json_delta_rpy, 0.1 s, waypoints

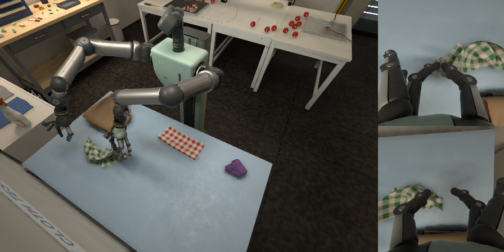R 737 -340 962, 44 4 -90, 9 -100 0, 40, tips 0 -29 145, 23 102 129, 0 28 146, -23 102 129. L 629 -47 942, 53 3 -85, 5 -100 0, 0, tips 0 9 146, 23 -90 139, 0 -8 148, -23 -80 144. Base. Camera 830 567 1824, -51 -32 -80, -54 84 0

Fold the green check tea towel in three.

{"right": {"position": {"x": -0.8, "y": -13.1, "z": 0.0}, "rotation": {"roll": 0.0, "pitch": -0.3, "yaw": 3.8}, "thumb": {"thumb_x": 0.0, "thumb_y": -0.1, "thumb_z": -0.1}, "index": {"index_x": 0.0, "index_y": -0.6, "index_z": 0.5}, "middle": {"middle_x": 0.0, "middle_y": -0.1, "middle_z": -0.1}, "ring": {"ring_x": 0.0, "ring_y": 0.4, "ring_z": -0.2}}, "left": {"position": {"x": 1.9, "y": -12.5, "z": 0.4}, "rotation": {"roll": 0.1, "pitch": -0.4, "yaw": 3.7}, "thumb": {"thumb_x": 0.0, "thumb_y": -9.3, "thumb_z": -3.9}, "index": {"index_x": 0.0, "index_y": -0.3, "index_z": 0.0}, "middle": {"middle_x": 0.0, "middle_y": 12.4, "middle_z": -5.3}, "ring": {"ring_x": 0.0, "ring_y": -0.4, "ring_z": -0.2}}, "base": {"forward": -2.1, "left": 4.3, "turn_left": 0.5}}
